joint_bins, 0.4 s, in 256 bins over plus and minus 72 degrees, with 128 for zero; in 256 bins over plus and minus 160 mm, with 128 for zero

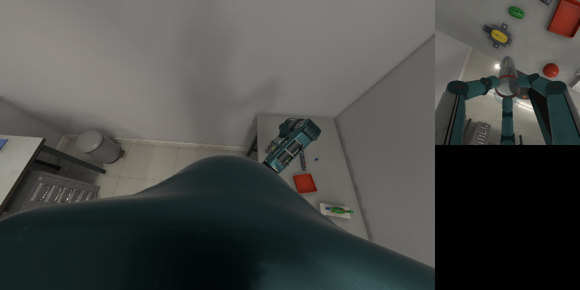R joints 39 22 94 24 -84 144, 469 -255 276, 1 -1 -100, -100 -3 0, 36, tips 0 -25 152, 23 13 152, -23 13 152. Torso joints 840. Base. Camera 85 10 962, 42 6 -91, 15 -99 0

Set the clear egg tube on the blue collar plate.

130 126 134 130 125 128 36 128 128 128 127 128 128 127 128 127 128 104 128 125
